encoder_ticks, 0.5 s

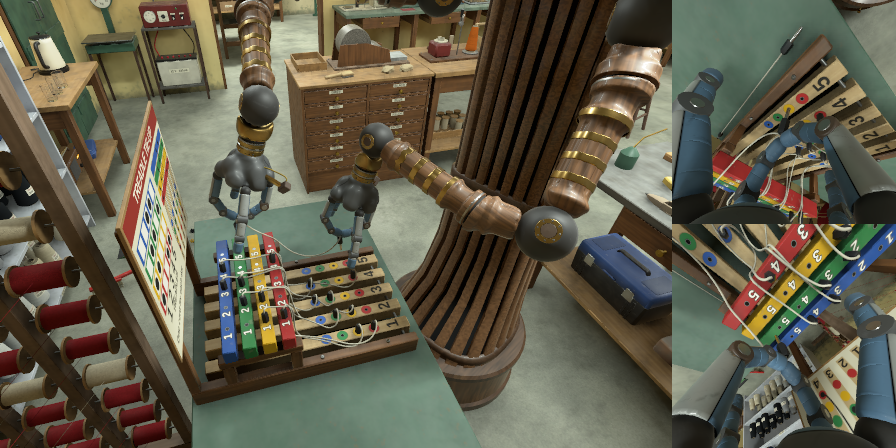R joints 42 96 -115 100 71 -61 94, 773 -249 267, 31 -10 -94, 83 -45 32, 0, tips 0 -7 165, 115 0 177, -1 7 165, -115 0 177. L joints 19 44 -91 110 27 -95 54, 539 -131 154, 31 -10 -95, -83 45 -32, 0, tips 0 7 164, 116 0 177, 1 -8 164, -116 0 177. Torso joints 501. Base. Camera 1078 470 853, -51 -58 -63, -75 66 -1
2522,3145,743,3188,2855,1353,3122,0,0,-7,165,115,0,177,-1,7,165,-115,0,177,2268,2544,1013,3298,2360,961,2665,0,0,7,164,116,0,177,1,-8,164,-116,0,177,501,0,0,2048

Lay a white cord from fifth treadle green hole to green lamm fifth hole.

2513,3139,716,3188,2803,1401,3001,0,0,9,151,115,0,177,0,-16,146,-116,0,177,2217,2521,1069,3197,2300,1004,2776,0,0,-8,152,116,0,177,0,13,145,-116,0,177,502,0,0,2048
